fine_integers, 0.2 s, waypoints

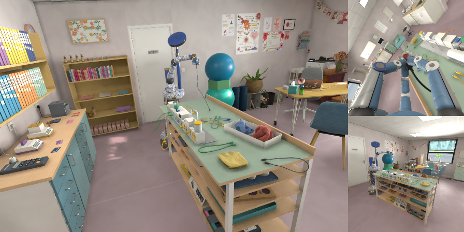R 687 326 1428, 97 0 -23, -22 -19 -96, 8, tips 0 -9 144, 13 5 145, -12 4 145. Base. Camera 2909 -17 1660, -93 1 -36, 4 100 -8
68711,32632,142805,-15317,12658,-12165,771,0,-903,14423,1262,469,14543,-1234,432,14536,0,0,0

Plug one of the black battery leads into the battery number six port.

68571,32643,145817,-15164,12232,-12502,0,0,-791,14348,511,331,14225,-537,325,14240,20,0,2
